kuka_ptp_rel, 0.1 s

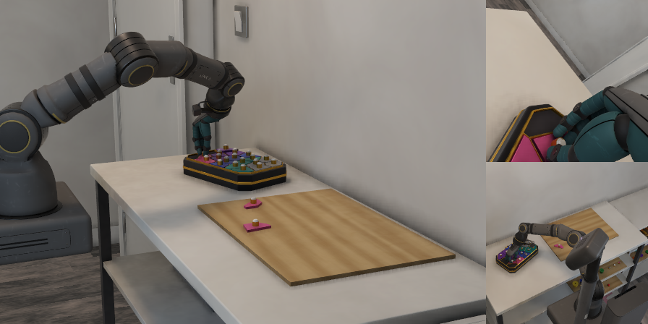R joints 18 55 52 74 -4 58 -80, 518 212 57, 1 0 -100, -13 99 0, 10, tips 13 28 105, 18 50 105, 3 52 106. Torso joints 466. Base. Camera -118 -1612 513, 36 90 -24, 93 -38 -1

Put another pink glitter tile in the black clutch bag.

PTP_REL {A1 0.12, A2 -0.43, A3 0.18, A4 -0.10, A5 0.15, A6 0.45, A7 0.18}
GRIP(18.7)
SET_thumb({thumb_x 0.0, thumb_y -1.3, thumb_z 0.0})
